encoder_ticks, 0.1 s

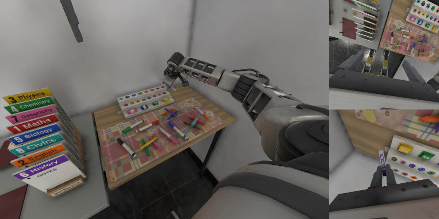R joints 67 55 -62 76 -132 69 0, 613 -451 117, 52 -29 -80, -23 86 -45, 12. L joints 131 1 -96 55 -53 109 -122, 432 -11 420, 0 0 -100, 0 -100 0, 110. Torso joints 338. Base. Head -36 40. Camera 109 -50 460, 62 -45 -64, -58 -81 0
2808,2677,1338,2911,550,2836,2045,12,3539,2061,953,2674,1451,3284,659,110,338,0,0,2048,1643,2503

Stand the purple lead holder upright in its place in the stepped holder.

2757,2696,1389,2916,540,2697,2166,9,3539,2061,953,2674,1451,3284,659,110,338,0,0,2048,1642,2502
